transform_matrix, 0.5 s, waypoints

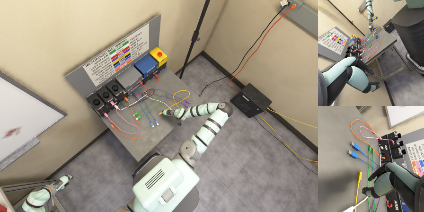R 364 -382 70, 24 -28 -93, 77 64 0, 12, tips 12 22 105, 13 57 105, 5 36 62. L 411 368 237, 0 0 -100, -26 97 0, 13, tips 13 -22 104, 13 -57 105, 5 -37 62. Base. Camera 158 -14 1304, 22 -27 -94, -68 -73 6
right matrix: -0.593 0.769 0.240 0.364 0.715 0.639 -0.284 -0.382 -0.372 0.003 -0.928 0.070; gripper: 0.012; thumb: 0.012 0.022 0.105; index: 0.013 0.057 0.105; middle: 0.005 0.036 0.062
left matrix: -0.966 -0.257 -0.001 0.411 -0.257 0.966 0.000 0.368 0.001 0.000 -1.000 0.237; gripper: 0.013; thumb: 0.013 -0.022 0.104; index: 0.013 -0.057 0.105; middle: 0.005 -0.037 0.062
base: 0.000 0.000 0.000

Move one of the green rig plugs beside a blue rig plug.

right matrix: -0.189 0.981 0.032 0.445 0.968 0.192 -0.162 -0.270 -0.165 0.000 -0.986 0.069; index: 0.012 0.057 0.105
left matrix: -0.966 -0.257 -0.001 0.412 -0.257 0.966 -0.002 0.368 0.002 -0.001 -1.000 0.236; thumb: 0.012 -0.022 0.104; index: 0.012 -0.057 0.105
